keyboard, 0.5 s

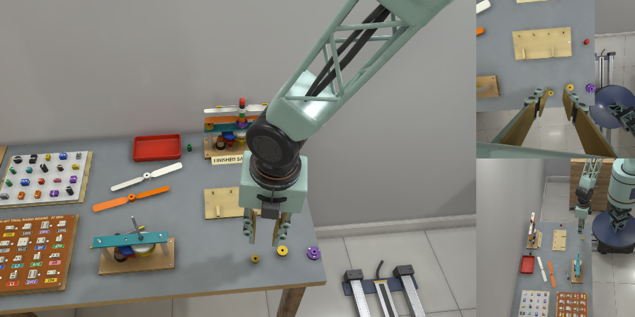R 64 778 415, -2 100 0, 99 2 -11, 40. Base. Camera 879, 0 78 63, 100 -1 0

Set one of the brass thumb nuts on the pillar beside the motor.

> d44 f36 w2 q11
